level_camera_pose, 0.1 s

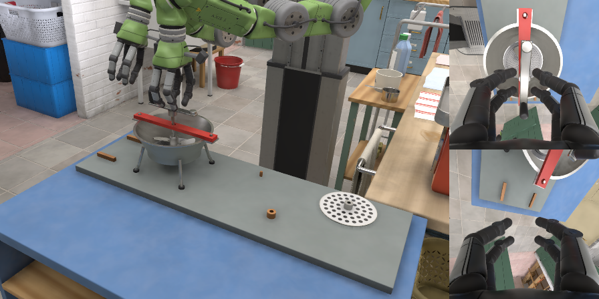R -259 381 1069, -27 92 -28, -10 -32 -94, 38, tips 19 -27 146, 18 27 147, -18 26 146, -18 -26 147. L -110 391 938, -1 100 -1, -50 -2 -87, 25, tips 19 21 146, 18 -20 147, -18 -20 146, -18 20 146. Base. Camera 595, 2 48 87, 100 -4 0
R435595517473592472490468406038t500500500i500500500m500500500r500500500 L472598484499600499450498413025t500500500i500500500m500500500r500500500 B500500500

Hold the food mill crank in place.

L472598484499600499450498413026t500501500i500498500m500498500r500501500
